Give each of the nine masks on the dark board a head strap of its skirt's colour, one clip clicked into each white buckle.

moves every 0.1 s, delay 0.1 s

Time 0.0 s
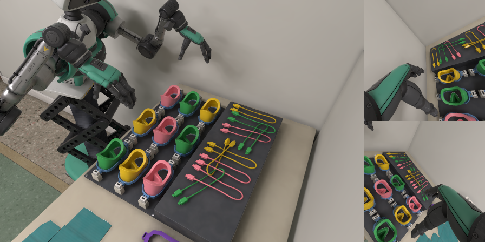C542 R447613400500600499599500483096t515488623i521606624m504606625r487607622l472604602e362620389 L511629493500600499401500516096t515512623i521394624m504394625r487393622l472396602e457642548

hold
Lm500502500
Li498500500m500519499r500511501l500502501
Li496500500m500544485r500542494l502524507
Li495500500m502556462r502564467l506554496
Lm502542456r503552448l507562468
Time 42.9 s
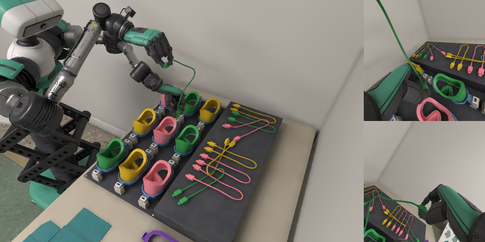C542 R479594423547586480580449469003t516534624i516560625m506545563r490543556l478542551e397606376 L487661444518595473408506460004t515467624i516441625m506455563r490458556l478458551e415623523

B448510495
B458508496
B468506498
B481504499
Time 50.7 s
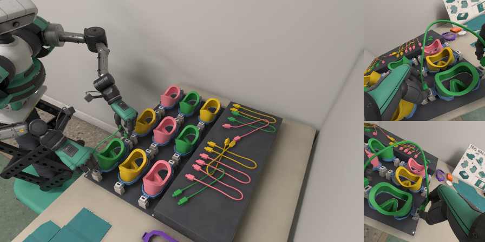C542 R419679388514598516586496448003t514534624i516560625m507545563r490543556l478542551e315619354 L442678427496596474412509546004t515467624i516441625m506455563r490458556l478458551e397627532

R500505501 L500505500
R500505500 L500505500
R500504500 L500504501
R500504500 L500504501t499488496
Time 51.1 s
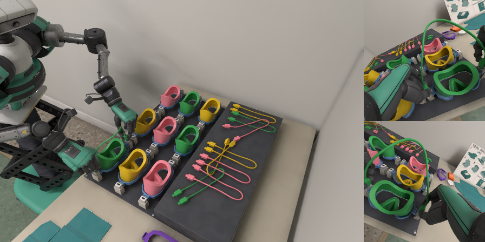C542 R419681388515598516586496449003t515534624i516560625m507545563r490543556l478542551e316619354 L442680426496596473412509546004t518467625i516441625m506455563r490457556l478458551e397628532

L500504500500500500500
L500504500
hold
hold
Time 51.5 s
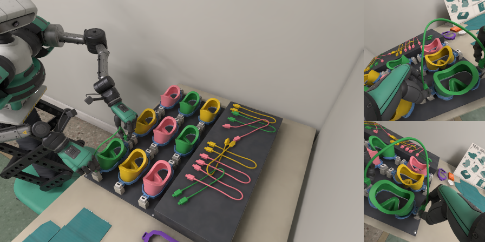C542 R419681388515598516586496449003t515534624i516560625m507545563r490543556l478542551e316619354 L442680426496596473412509546004t517467624i516441625m506455563r490457556l478458551e397628532

L500502500
L501500501500501500500
L501499501499505501500
L502498501498508502500
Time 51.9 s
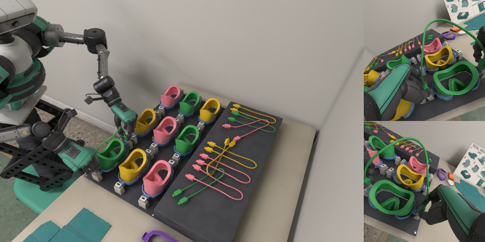C542 R420681388515598516586496449003t515534624i516560625m507545563r490543556l478542551e316619354 L442679427496596473412510547004t517467624i516441625m506455563r490457556l478458551e397628533

L502501501498508502500
L501503501498505501500
L500505501
L500505500
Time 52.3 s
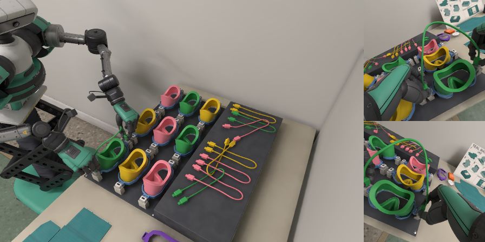C542 R420681388515598516586496449003t515534624i516560625m507545563r490543556l478542551e316619354 L442680427492595471416509554004t516467624i516441625m506455563r490457556l478458551e397630534

hold
hold
hold
hold
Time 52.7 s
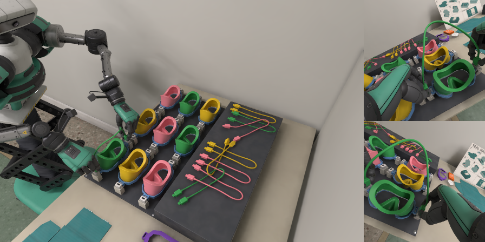C542 R420681388515598516586496449003t515534624i516560625m507545563r490543556l478542551e316619354 L442680427492595470417509554004t516467624i516441625m506455563r490457556l478458551e397630534

R499504500t502515495i503484495 L501504501501500499500t499485495i503516494
R499505499500501500500t502523491i504477491 L501505501502499498500t500478492i504522491
R499506499 L501506502502499498500t500477491i504523490
R500507500500502500500i503476490 L501507502502499498500i504524490
R500507500t503523491i500476489 L501508502502498498500t500477491
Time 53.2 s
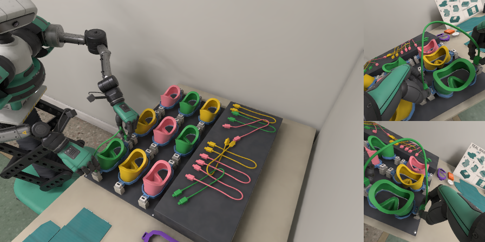C542 R419681388516597516585495448002t515535624i520559626m507545563r490543556l478542551e316619354 L442680427494596472416511554003t516466624i517441625m506455563r490457556l478458551e397630534

R500508500 L501508502502498498500
R500508499500501501500
hold
L502508501
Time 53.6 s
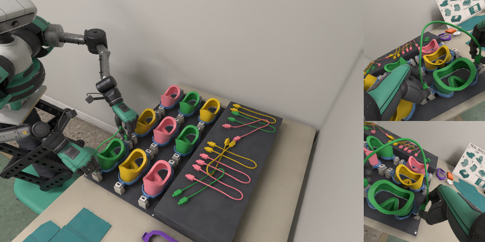C542 R419681388517597516584494446002t514535624i517559626m507545563r490543556l478542551e316619354 L442680427497596472416513553003t517466624i516441625m506455563r490457556l478458551e397630534

hold
hold
R500505500500502501500t506532485i505467483 L502508501502500502500t501469486i507533482
R500503501500504501500t506534483i505465481 L503508501t501466484i507535480
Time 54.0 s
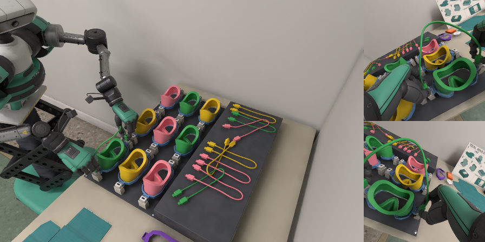C542 R419681388517597515584494446002t514535624i517559626m507545563r490543556l478542551e316619354 L442680427497596472416512553003t517465624i516441625m506455563r490457556l478458551e397630534

R500503501500504501500t506535483i506465480 L503511501502500502500i507536480e500499497
L502515502t501465483i507535480
Rl500500499 L501518503
R501505500t507535482 L501521503t503465482i506534481
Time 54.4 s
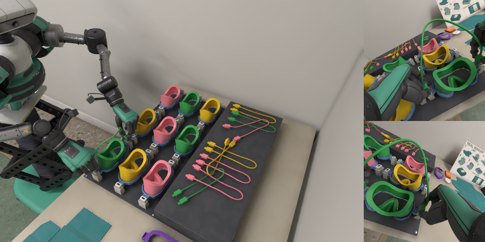C542 R419681388517597515582494443002t514535624i516559625m507545563r490543556l478542551e317620354 L442681427495596473416511553002t517465624i516441625m506455563r490457556l478458551e397629533

R501510500
R501516500 L502518503503499501500
R500520500 L503511502
R500521500t505534482 L504505502
